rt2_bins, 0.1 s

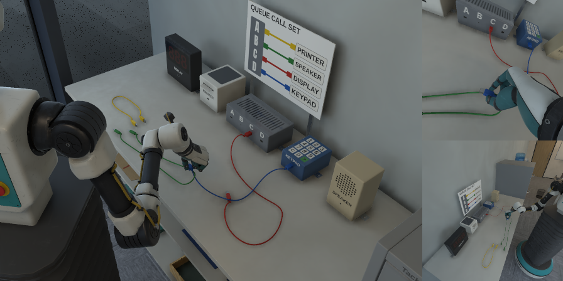R 398 -348 62, 11 27 -96, 48 -86 -18, 3, tips 15 33 124, 16 59 126, 7 44 64, -10 41 57, -22 41 52. Base. Camera -674 -564 1119, 75 10 -65, 14 -99 0

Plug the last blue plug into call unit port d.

0 131 119 143 125 129 107 255 128 130 127 128 127 126 128 128 128 127 128 128 128 128 128 128 128 128
